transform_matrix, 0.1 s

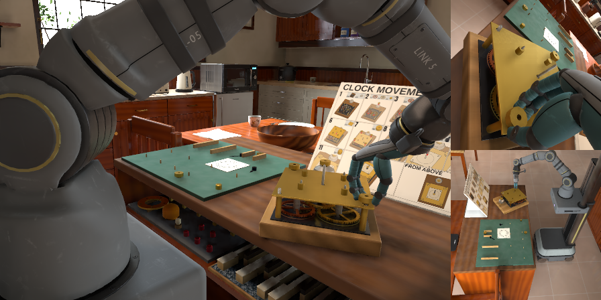R 517 -115 100, 1 0 -100, 22 98 0, 16, tips 11 23 104, 20 53 105, 6 50 105. Base. Camera -28 -344 323, 65 71 -26, 74 -67 1
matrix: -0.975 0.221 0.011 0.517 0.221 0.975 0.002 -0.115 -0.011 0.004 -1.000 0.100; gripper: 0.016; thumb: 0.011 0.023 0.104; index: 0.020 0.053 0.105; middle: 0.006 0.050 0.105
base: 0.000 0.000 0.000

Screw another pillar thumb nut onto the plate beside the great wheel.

matrix: -0.768 0.640 0.005 0.516 0.640 0.768 0.003 -0.117 -0.002 0.005 -1.000 0.098; gripper: 0.001; thumb: 0.015 0.038 0.100; index: 0.019 0.044 0.102; middle: 0.005 0.045 0.103
